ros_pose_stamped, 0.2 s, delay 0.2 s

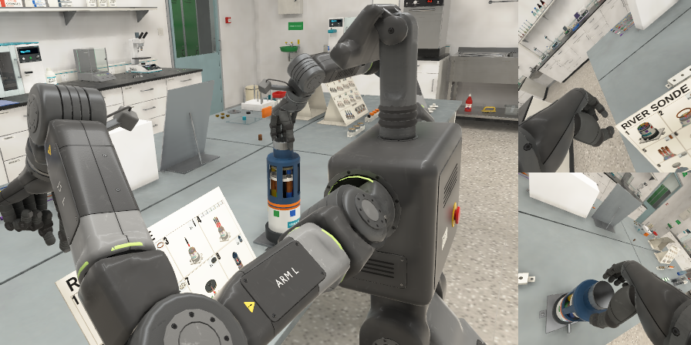R 382 -247 302, 1 0 -100, 80 -60 0, 75, tips 14 2 124, 21 92 126, 4 92 126, -13 91 122, -28 90 109. L 382 440 332, 0 0 -100, -100 0 0, 9, tips 15 -30 124, 15 -65 125, 6 -43 74, -10 -40 66, -22 -39 60. Base. Camera -161 747 626, 50 -80 -34, -85 -52 -3
right_pose: {position: {x: 0.3816, y: -0.2472, z: 0.3016}, orientation: {x: 0.894, y: 0.447, z: 0.004, w: 0.001}}
right_gripper: {position: 0.0747}
right_thumb: {thumb_x: 0.0145, thumb_y: 0.0020, thumb_z: 0.1243}
right_index: {index_x: 0.0211, index_y: 0.0916, index_z: 0.1256}
right_middle: {middle_x: 0.0037, middle_y: 0.0917, middle_z: 0.1256}
right_ring: {ring_x: -0.0125, ring_y: 0.0912, ring_z: 0.1220}
right_little: {little_x: -0.0275, little_y: 0.0900, little_z: 0.1087}
left_pose: {position: {x: 0.3818, y: 0.4401, z: 0.3325}, orientation: {x: 0.707, y: -0.707, z: -0.001, w: 0.002}}
left_gripper: {position: 0.0095}
left_thumb: {thumb_x: 0.0153, thumb_y: -0.0296, thumb_z: 0.1244}
left_index: {index_x: 0.0155, index_y: -0.0648, index_z: 0.1251}
left_middle: {middle_x: 0.0063, middle_y: -0.0434, middle_z: 0.0739}
left_ring: {ring_x: -0.0095, ring_y: -0.0400, ring_z: 0.0658}
left_little: {little_x: -0.0216, little_y: -0.0394, little_z: 0.0597}
base: {forward: 0.0000, left: 0.0000, turn_left: 0.000}

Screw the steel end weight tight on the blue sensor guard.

right_pose: {position: {x: 0.3823, y: -0.2472, z: 0.3180}, orientation: {x: 0.894, y: 0.448, z: 0.003, w: 0.001}}
right_gripper: {position: 0.0750}
right_thumb: {thumb_x: 0.0152, thumb_y: 0.0019, thumb_z: 0.1243}
right_index: {index_x: 0.0209, index_y: 0.0914, index_z: 0.1257}
right_middle: {middle_x: 0.0038, middle_y: 0.0929, middle_z: 0.1255}
right_ring: {ring_x: -0.0125, ring_y: 0.0921, ring_z: 0.1212}
right_little: {little_x: -0.0275, little_y: 0.0923, little_z: 0.1076}
left_pose: {position: {x: 0.3818, y: 0.4403, z: 0.3325}, orientation: {x: 0.707, y: -0.707, z: -0.001, w: 0.001}}
left_thumb: {thumb_x: 0.0155, thumb_y: -0.0300, thumb_z: 0.1244}
left_index: {index_x: 0.0154, index_y: -0.0646, index_z: 0.1250}
left_middle: {middle_x: 0.0062, middle_y: -0.0439, middle_z: 0.0737}
left_ring: {ring_x: -0.0095, ring_y: -0.0405, ring_z: 0.0657}
left_little: {little_x: -0.0215, little_y: -0.0395, little_z: 0.0597}
base: {forward: -0.0002, left: 0.0001, turn_left: 0.000}
